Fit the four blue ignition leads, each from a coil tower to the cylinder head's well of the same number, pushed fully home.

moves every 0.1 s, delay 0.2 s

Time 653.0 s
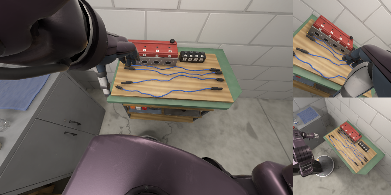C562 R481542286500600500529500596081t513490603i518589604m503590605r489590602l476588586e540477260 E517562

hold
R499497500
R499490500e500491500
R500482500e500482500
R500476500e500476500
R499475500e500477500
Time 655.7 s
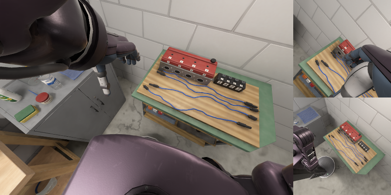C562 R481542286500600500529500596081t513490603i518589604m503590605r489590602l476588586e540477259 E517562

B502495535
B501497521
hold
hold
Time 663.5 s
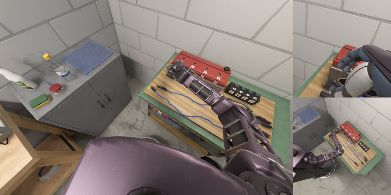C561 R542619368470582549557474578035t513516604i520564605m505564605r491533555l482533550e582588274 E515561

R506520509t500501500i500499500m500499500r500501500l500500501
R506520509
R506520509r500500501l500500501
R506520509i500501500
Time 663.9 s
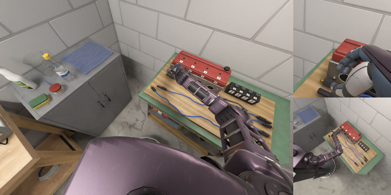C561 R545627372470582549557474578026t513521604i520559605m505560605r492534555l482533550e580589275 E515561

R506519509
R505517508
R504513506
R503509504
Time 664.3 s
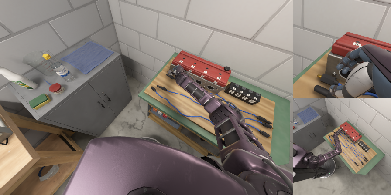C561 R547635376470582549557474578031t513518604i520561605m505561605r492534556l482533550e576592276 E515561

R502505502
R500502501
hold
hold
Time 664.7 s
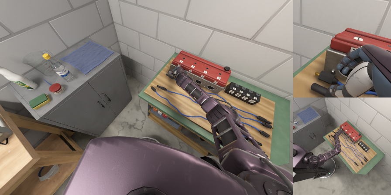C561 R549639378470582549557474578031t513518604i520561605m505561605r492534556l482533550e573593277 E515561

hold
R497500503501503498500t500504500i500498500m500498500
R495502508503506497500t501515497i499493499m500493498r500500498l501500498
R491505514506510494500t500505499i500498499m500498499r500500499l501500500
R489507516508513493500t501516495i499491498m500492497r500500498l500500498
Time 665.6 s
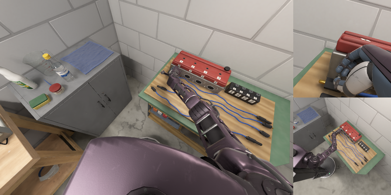C561 R546642385487578561566461564014t513528603i520554605m505555604r492534555l482533549e557596282 E515561

R497504497
R495502493m500502500
R493500490m500501500
R493500490
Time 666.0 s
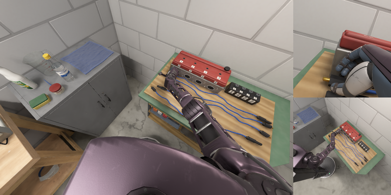C561 R544645386491577563567458561023t512522605i520557606m505557605r492534556l482533550e550596284 E515561

R499499499
R505499509t500500499
R506502511
R503506506
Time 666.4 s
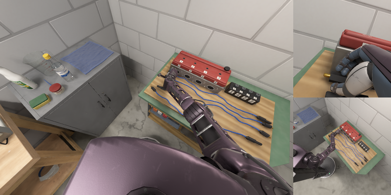C561 R543645384491577563567458561023t512521605i520557606m505558605r492534556l482533550e552598282 E515561

R500506501
R499503499t500500501
R497503496
R495502493
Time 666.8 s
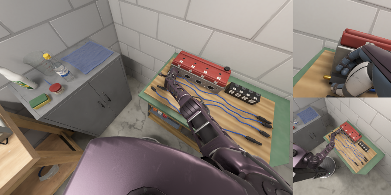C561 R545646387491577563567458561023t512522604i520557606m505557605r492534556l482533550e548595285 E515561

R493502489
R491501487m500496500
R491501487m500495499e509506492
R492500490m499494499e508504494
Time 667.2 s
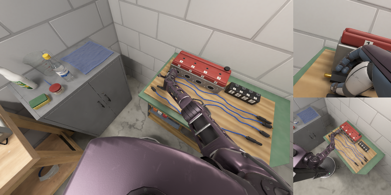C561 R543647384491577563567458561025t512522605i520557606m506562606r492534556l482533550e549597282 E515561

R496498494499499501500m499494499
R499495497498498502500t500496500i500504500m499498499
R503490498496495503500
R507487497495492504500m500501499
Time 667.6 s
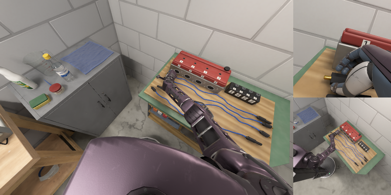C561 R541646381489578562567460562024t512521605i520558606m505557606r492534556l482533550e554599280 E515561

R512486495494491506500m500503500
R516488492493490506500
R515491492494491505500
R511493494496493504500
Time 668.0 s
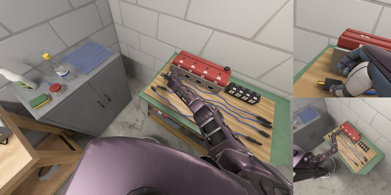C561 R545641379477581554562469572030t512518605i520561606m505560605r492534556l482533550e566597277 E515561

R505496497
hold
hold
R497501501500497500500
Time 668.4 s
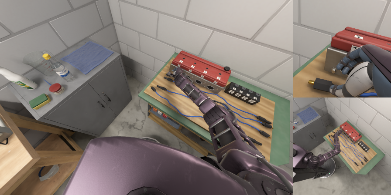C561 R548639377471582549558474577030t512518605i520561606m505560605r492534556l482533550e571595276 E515561

R495503503500494500500
R492506506500491500500
R489509508500488500500
R490511507500490500500
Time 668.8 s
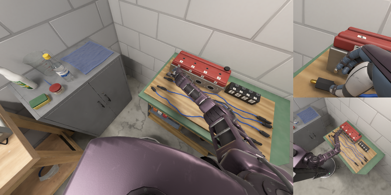C561 R547640378468582548554474580030t512518605i520561606m505560605r492534556l482533550e571594277 E515561

R494512504500493499500
R495511499
R496508495
R496504494
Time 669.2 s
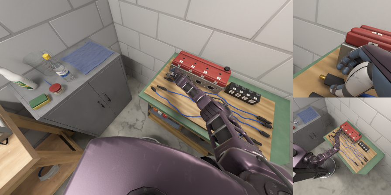C561 R544645380463582543544474586030t512518605i520561606m505560605r492534556l482533550e568592280 E515561

R497503496
R500502500
R501503503
R501502504
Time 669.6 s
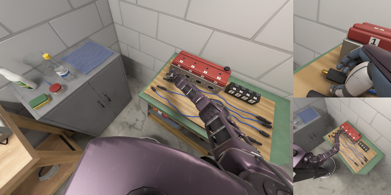C561 R543647379463582543544474586030t513518605i520561606m505560605r492534556l482533550e567594279 E515561

R501502504t499507500i500494500m500496501
R501503503500500500500m500495501
R500504501i500494500m500495500
Rt498506499i500494499m500494499
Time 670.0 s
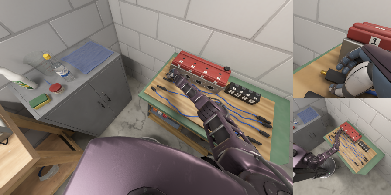C561 R544648381463582543544474586022t514523605i520557606m505558606r492534556l482533550e565593281 E515561

Rt498500499i500494499m500498499
R499502500t498505498i499497499m500496498
Rt499514496i498494498m500493497r500500498l500500498
Rt500522493i498491497m500490496
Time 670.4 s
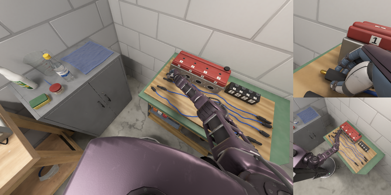C561 R544648381463582543544474586018t515524605i521553605m505556606r492534556l482533550e565593281 E515561

Rt501523492i498489497m500489496r500500497l501500498
Rt501521492i498489496l501501498
R499500499r500500498
R499498499i499488496r500500498l500500498
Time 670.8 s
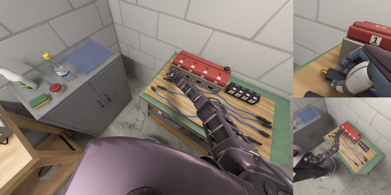C561 R544648381463582543544474586016t515527604i520554606m506555605r492534553l482533548e565593281 E515561

R499492499500499499500r500500498l500500498
R498485498501498499500t500513496i499491498m499492497r500500498
R497475497503496498500r500500498l500500498
R496466495504494497500t500514495r500500498e526488495
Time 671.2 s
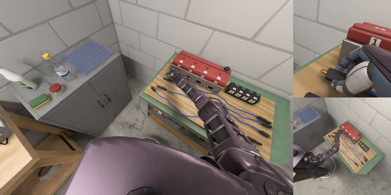C561 R544646380463582543543474586015t515527604i520554605m506555605r492534551l482533546e566593281 E515561

R494456492505493496500r500501498l500501498e531483494
R493449490506491495500t500516495i499491497e533479493
R491445489507490495500e531476494
R491444488508490494500t500518493i499490496m500491496r500501499l500501499e528474495
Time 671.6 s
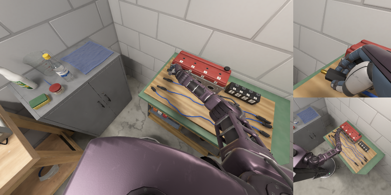C561 R542632378463581545535467588016t514526604i520554606m505555605r492534548l482534544e575589279 E515561

R491443487508490494500t501520492i499489496m500490496
R492442487507490494500t501521492
R493443485506491494500r499501499
R494443483506492493500
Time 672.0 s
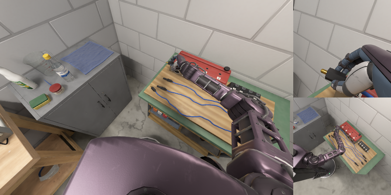C561 R539607373463579549518454587015t514526604i520553605m505555605r492535547l482535543e589576276 E515561

R495444481506493492500e521465493
R497444479506494492500e520462492
R498445478506495492500
R498445477505495492500
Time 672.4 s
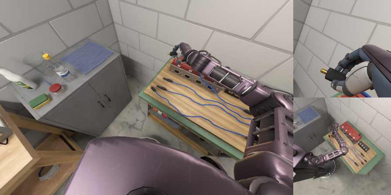C561 R538587367466579552506447585015t514526604i521553605m505555605r491536547l481535543e595567274 E515561

R498445476505496492500
R498444476505496491500
R498445476505496491500
R497444476505495491500e508460486
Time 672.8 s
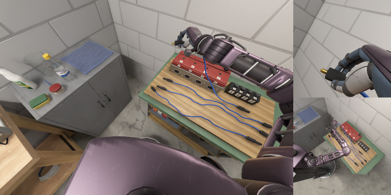C561 R538565358471578556495441580015t514526604i521553605m505555605r491536547l481535543e601553271 E515561

R498445476505496492500e506460485
R498445476505496492500
R497445476505496492500
R497446475505495491500
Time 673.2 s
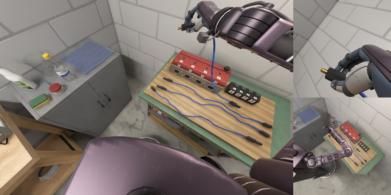C561 R538543349477577560483436575015t514526604i521553605m505555605r491536547l481535543e604538265 E515561

R496447474505496491500
R496447471505496491500
R495449469505496492500e499472480
R495452468505496492500
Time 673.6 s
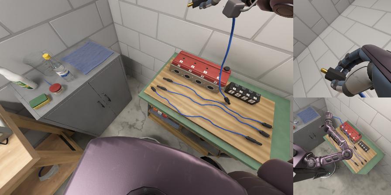C561 R537520338483574565470434569015t515526604i521553605m505554605r491536547l481535543e605523258 E515561

R499459467504497491500
R504469467503498491500
R512482467501500492500
R521494468500502492500
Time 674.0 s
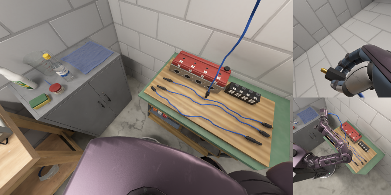C561 R537504327488572568461434564015t515526604i521553605m505554605r491536547l481535543e605516252 E515561

R529505468498503491500
R535516469497505491500
R539522470496506491500
R541525471496507491500
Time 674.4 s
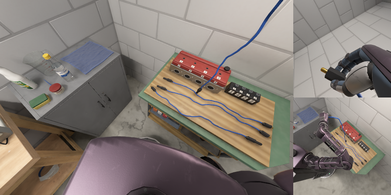C561 R547503314498573568455439565015t515526604i521553605m505554605r491536547l481535543e609516241 E515561

R540527474496506492500
R539529479495506492500
R539532486495507492500
R539534494495507491500
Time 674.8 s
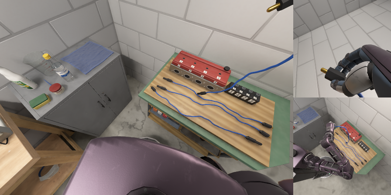C561 R564513303512576564455447572015t515526604i521553605m505554605r491536547l481535543e614527226 E515561

R538537500496507491500
R538540505496506491500
R538541508496507491500
R538542509495507491500
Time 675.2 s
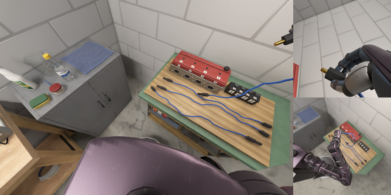C561 R581527301527577558456456578015t515526604i521553605m505554605r491536547l481535543e615538215 E515561

R538542509496507492500
R538542509496506492500
R538542509496506491500
R538542509496507491500
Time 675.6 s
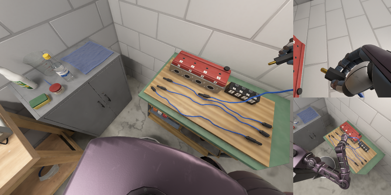C561 R597544304540576550459466585015t515526604i521553605m505554605r491536547l481535543e614544207 E515561

R538541510496507491500
R538541511496507491500
R537541514496507491500
R536542517496507491500
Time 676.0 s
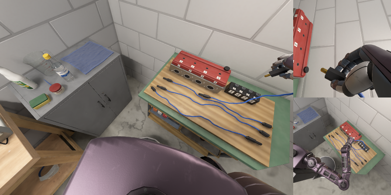C561 R613561307553573542463475590015t515526604i521553605m505554605r491536547l481535543e613546204 E515561

R534541521496507491500
R533540524496507491500
R533539527496507491500
R532538528496507491500
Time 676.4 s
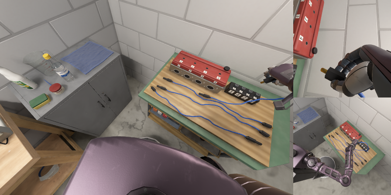C561 R630580315567568531470486594015t515526604i521553605m505554605r491536547l481535543e615547213 E515561

R532539529496507491500
R532538530497507490500e500501549
R530538529497507491500e496503551
R529535528497507491500
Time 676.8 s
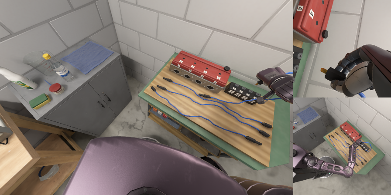C561 R642594324576562522477494597015t515526604i521553605m505554605r491536547l481535543e616548225 E515561

R525535525497506493500
R521531522498505493500
R515526517499504495500
R509520513499503497500
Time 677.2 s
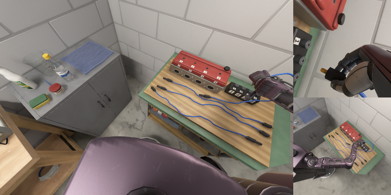C561 R654609333583554513485501599015t515526604i521553605m505554605r491536547l481535543e613552244 E515561

R504513509
R502509505500501499500
R500504502t501514495i498492497m499493497
R499501501
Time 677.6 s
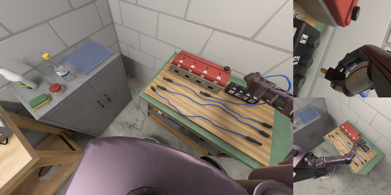C561 R659617338586551509488503599015t515526604i521553605m505554605r491536547l481535543e609558255 E515561

hold
Rt499514496
hold
R499498499500500499500
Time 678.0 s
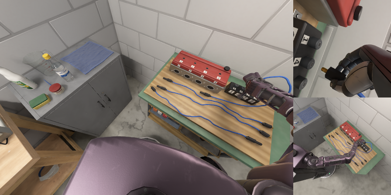C561 R659618339586550509488503599016t516526604i520554605m504554605r491536547l481535543e608560256 E515561

R499499499
R497504500496500497500
R495508501493499495500
R496510501494499495500
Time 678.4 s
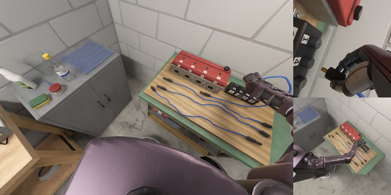C561 R659618339586550508489503599016t516526604i520554605m504554605r491536547l481535543e608560256 E515561

R497511500497500497500
R498509499
R498507499t498515496m500494498
R499505499
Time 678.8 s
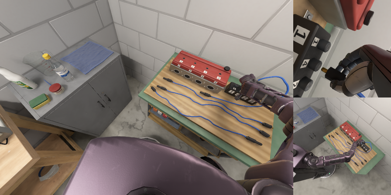C561 R658622339589546506488510599016t516526604i520554605m504554605r491536547l481535543e606562259 E515561

R499504499
hold
Rt499516495m500493497
Rt500518493i499490497m500492496
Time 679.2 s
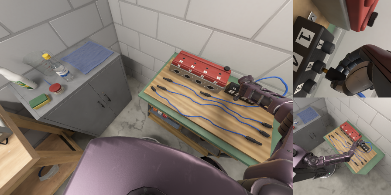C561 R658624339589545506489510599016t514526605i519554605m504554606r491536547l481535543e606564260 E515561

Rt500520492i499489497m500491496
Rt500521492m500490496
Rt501529487i498483494m500486494
R499501499t502531485i498482493m500485493
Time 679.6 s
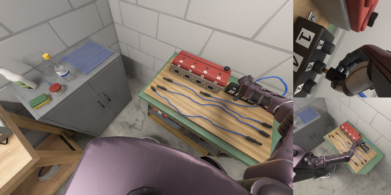C561 R658624339589545506488510599015t514526604i520554605m504554605r491536547l481535543e606564260 E515561

Rt502532484i497481492m500483492
R500502499
R500502498
R499503499m500484493
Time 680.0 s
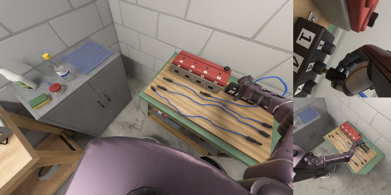C561 R658625339589546506488510599014t514527604i519554605m504554605r491536547l481535543e606564260 E515561

R499504499m500485493
R500505499
R501506499
R500507498
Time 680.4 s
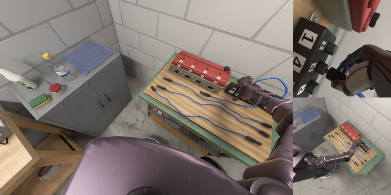C561 R659626339589546506489510599014t514527604i517554605m504553605r491536547l481535543e605565260 E515561

R500509498
R502511498
R502512498
R502512498
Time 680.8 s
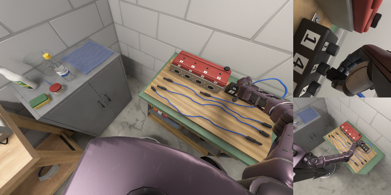C561 R659627339589545506489510599014t513527604i517554605m504553605r491536547l481535543e605567261 E515561

R503513498
R503513498t505532483i501481493m500484492
hold
R504513498
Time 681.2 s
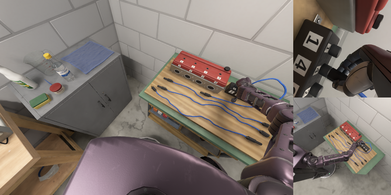C561 R660628339589545506489509599014t512527604i517554605m504554605r491536547l481535543e605568262 E515561

hold
hold
R503510498t505531485i496483494m502485493
R502508498t504528487i497485495m502486494
R502504498t504527488m502487494
